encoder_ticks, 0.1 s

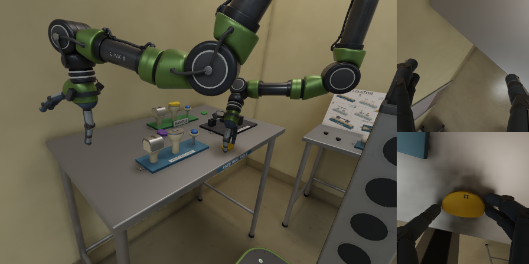R joints -22 -6 89 41 -84 85, 365 -29 867, 0 1 -100, 36 -93 -1, 67, tips 0 -42 145, 12 42 146, -12 41 146. L joints 29 17 86 0 -109 0, 571 488 1018, 49 27 -83, -73 -40 -56, 126, tips 0 75 145, 12 -74 147, -12 -74 147. Torso joints 808. Base. Camera -66 633 1240, 62 -68 -38, -72 -69 6
1803,1978,3056,2514,1095,3017,67,0,-42,145,12,42,146,-12,41,146,2372,2245,3025,2047,809,2049,126,0,75,145,12,-74,147,-12,-74,147,808,0,0,2048

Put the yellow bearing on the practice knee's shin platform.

1803,1978,3056,2514,1095,3017,58,0,-37,145,12,37,146,-12,36,146,2372,2245,3025,2047,809,2049,126,0,75,145,12,-74,147,-12,-74,147,808,0,0,2048
